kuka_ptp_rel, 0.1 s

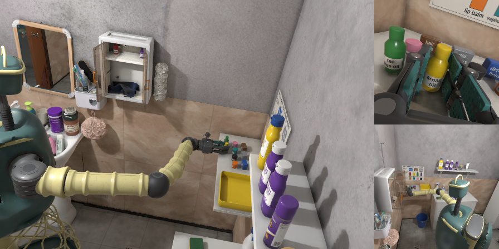R joints 88 33 80 74 3 68 101, 1107 -305 1033, 88 -46 -10, -47 -88 -1, 28. Torso joints 630. Base. Camera 15 -1268 2110, 52 65 -55, 82 -57 11

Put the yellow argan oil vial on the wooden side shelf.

PTP_REL {A1 0.03, A2 0.05, A3 0.01, A4 0.12, A5 -0.01, A6 0.07, A7 0.00}
GRIP(40.7)
